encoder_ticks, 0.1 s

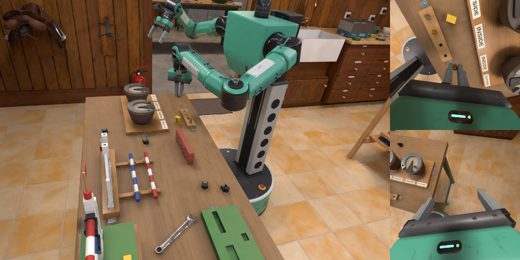R joints -1 71 27 135 -103 89 25, 456 -413 267, 56 12 -82, 20 -98 0, 110. L joints 75 22 -80 109 78 -98 -45, 491 16 111, 0 0 -100, 76 -65 1, 12. Torso joints 657. Base. Camera 1030 1105 698, -43 -72 -55, -88 46 9
2034,2860,2351,3585,881,3066,2335,110,2901,2299,1134,3290,2931,934,1532,12,657,0,0,2048

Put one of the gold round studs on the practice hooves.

2034,2860,2351,3585,882,3066,2336,110,2935,2246,1152,3191,2952,920,1486,0,657,0,0,2048
